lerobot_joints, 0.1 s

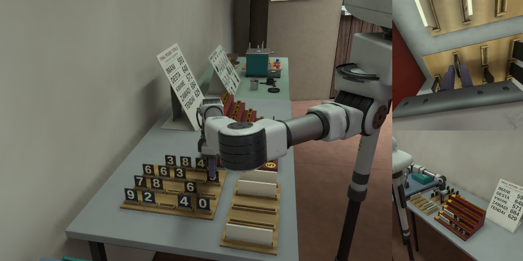R joints -35 92 99 123 94 81 106, 605 -172 62, 0 0 -100, 22 97 0, 15. Torso joints 636. Base. Camera 627 780 664, 3 -90 -43, -100 -1 -4
{"j1.pos": -35.5, "j2.pos": 91.9, "j3.pos": 99.4, "j4.pos": 122.8, "j5.pos": 93.6, "j6.pos": 81.2, "j7.pos": 105.5, "grip.pos": 14, "t1.pos": 636.4, "forward.pos": 0.0, "left.pos": 0.0, "turn_left.pos": 0.0}

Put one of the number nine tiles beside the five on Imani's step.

{"j1.pos": -35.3, "j2.pos": 91.6, "j3.pos": 99.9, "j4.pos": 122.7, "j5.pos": 94.2, "j6.pos": 80.9, "j7.pos": 105.4, "grip.pos": 12, "t1.pos": 636.4, "forward.pos": -0.2, "left.pos": 0.1, "turn_left.pos": 0.0}
